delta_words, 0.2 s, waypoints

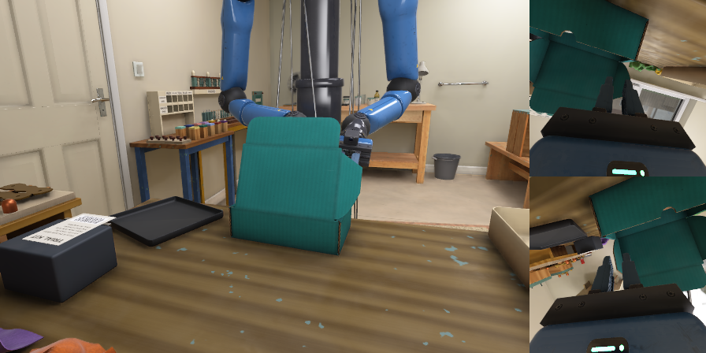R -1 171 734, -39 33 -86, 89 -10 -45, 20. L 166 171 665, -33 32 -89, 94 10 -32, 20. Base. Camera 288, -1 26 97, 100 2 0

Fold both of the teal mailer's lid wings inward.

R right 1 away 1 L up 1 away 1 B500500500
